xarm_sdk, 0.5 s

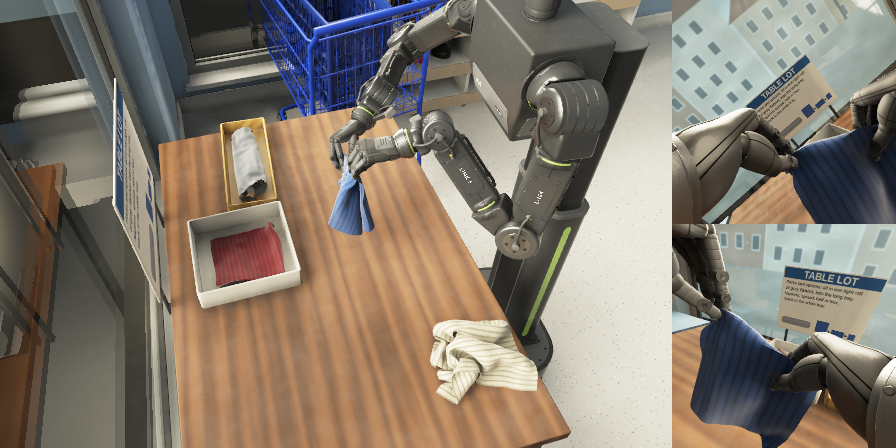R 443 -47 1014, 14 59 -80, 97 9 24, 0, tips 14 32 106, 20 44 106, 3 43 106, -11 41 104, -23 40 92. L 437 45 1089, 48 -11 -87, -87 8 -48, 0, tips 13 -30 105, 17 -41 105, 4 -40 105, -11 -38 102, -24 -51 91. Base. Camera 633 936 1906, -11 -67 -74, -98 20 -3
right.set_servo_cartesian([442.9, -46.6, 1014.3, 163.4, -33.7, 104.5])
right.set_gripper_position(0)
right.move_thumb(14.4, 31.6, 106.4)
right.move_index(20.0, 44.0, 106.1)
right.move_middle(3.3, 42.9, 106.2)
right.move_ring(-10.9, 40.7, 103.6)
right.move_little(-22.8, 40.2, 91.8)
left.set_servo_cartesian([437.3, 45.1, 1088.9, -151.0, -3.3, -97.1])
left.set_gripper_position(0)
left.move_thumb(13.0, -29.6, 105.2)
left.move_index(17.2, -41.2, 105.1)
left.move_middle(3.8, -40.3, 105.4)
left.move_ring(-10.6, -38.0, 102.1)
left.move_little(-23.6, -50.6, 91.2)
base.move(0.0, 0.0, 0.0)

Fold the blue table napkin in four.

right.set_servo_cartesian([446.4, -26.6, 999.1, 171.1, -45.3, 99.1])
right.move_thumb(15.8, 63.8, 92.4)
right.move_index(15.6, 27.2, 98.9)
right.move_middle(4.0, 34.2, 101.5)
right.move_ring(-10.9, 38.6, 101.8)
right.move_little(-22.7, 40.3, 91.8)
left.set_servo_cartesian([441.8, 50.4, 1093.6, -154.0, -3.3, -94.2])
left.move_thumb(15.6, -54.0, 95.1)
left.move_index(15.8, -26.1, 98.2)
left.move_middle(3.9, -33.8, 102.0)
left.move_ring(-10.6, -38.4, 102.1)
left.move_little(-23.2, -50.7, 91.2)
base.move(0.1, 0.0, 0.0)
